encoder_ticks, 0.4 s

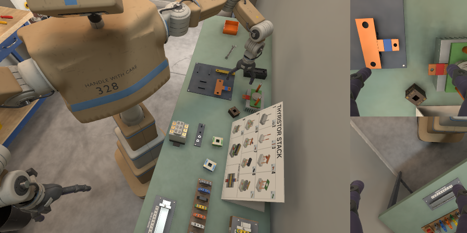R joints -31 140 24 126 -50 22 69, 313 -352 290, 0 0 -100, 0 100 0, 126, tips 0 -74 146, 0 74 147. L joints 83 98 -106 97 -68 -2 -52, 186 604 126, -1 1 -100, 77 63 0, 112, tips 0 64 146, 0 -64 147. Torso joints 667. Base. Camera 567 -106 918, -43 29 -86, 57 82 -1
1692,3640,2317,3485,1478,2298,2831,126,0,-74,146,0,74,147,2994,3166,845,3154,1275,2023,1454,112,0,64,146,0,-64,147,667,0,0,2048

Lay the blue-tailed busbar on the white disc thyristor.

1696,3641,2318,3483,1476,2304,2830,126,0,-74,146,0,74,147,2942,3239,732,3253,1433,1972,1454,112,0,64,146,0,-64,147,664,0,0,2048
